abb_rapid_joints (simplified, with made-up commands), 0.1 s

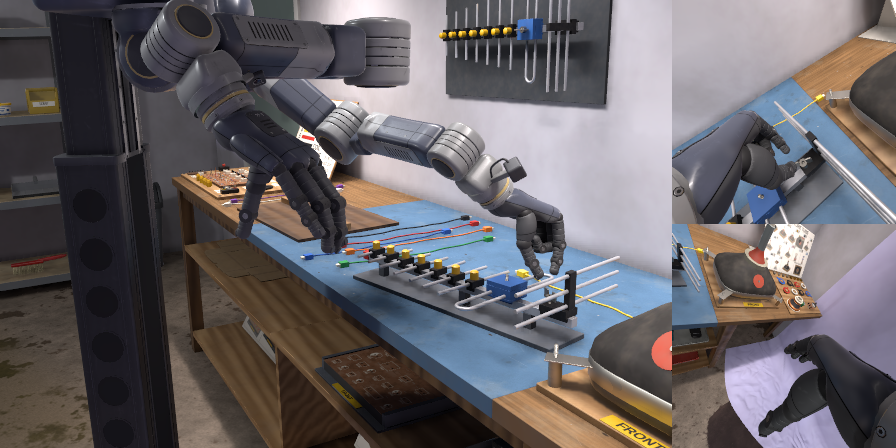R joints 5 88 86 124 -55 -105 -103, 291 -461 263, 0 0 -100, 94 -34 0, 96, tips 15 -12 123, 21 106 124, 4 106 125, -13 107 122, -28 104 102. L joints -30 62 -43 31 -4 -69 90, 640 -137 115, 17 -14 -98, -89 -45 -9, 5, tips 16 -32 124, 16 -61 126, 6 -44 72, -10 -41 64, -22 -40 58. Torso joints 582. Base. Camera 412 -1166 452, -9 96 -24, 100 9 -4
T_ROB_R: MoveAbsJ [4.8,88.5,86.5,124.2,-54.9,-104.6,-103.2], v10, fine, tool0;
T_ROB_R: g_MoveTo 96.0;
T_ROB_R: Set_thumb [15.0,-12.0,123.1];
T_ROB_R: Set_index [21.1,105.7,124.2];
T_ROB_R: Set_middle [4.0,106.3,125.3];
T_ROB_R: Set_ring [-12.5,106.7,121.6];
T_ROB_R: Set_little [-28.1,104.4,102.2];
T_ROB_L: MoveAbsJ [-29.9,62.4,-42.6,30.5,-4.5,-69.3,89.9], v10, fine, tool0;
T_ROB_L: g_MoveTo 5.0;
T_ROB_L: Set_thumb [15.6,-32.3,124.3];
T_ROB_L: Set_index [15.5,-60.9,125.9];
T_ROB_L: Set_middle [6.5,-43.7,72.0];
T_ROB_L: Set_ring [-9.8,-41.4,63.7];
T_ROB_L: Set_little [-21.7,-39.9,58.1];
Set_torso [581.6];
Set_base [0.0,0.0,0.0];

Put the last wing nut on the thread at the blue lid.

T_ROB_R: MoveAbsJ [4.8,88.5,86.4,124.2,-54.9,-104.6,-103.2], v10, fine, tool0;
T_ROB_L: MoveAbsJ [-25.4,61.8,-42.4,41.8,-3.6,-77.3,85.7], v500, fine, tool0;
T_ROB_L: g_MoveTo 5.1;
T_ROB_L: Set_thumb [15.5,-32.4,124.3];
T_ROB_L: Set_index [15.4,-61.3,125.9];
T_ROB_L: Set_middle [6.5,-43.7,73.7];
T_ROB_L: Set_ring [-9.8,-41.3,64.5];
T_ROB_L: Set_little [-21.5,-39.9,58.3];
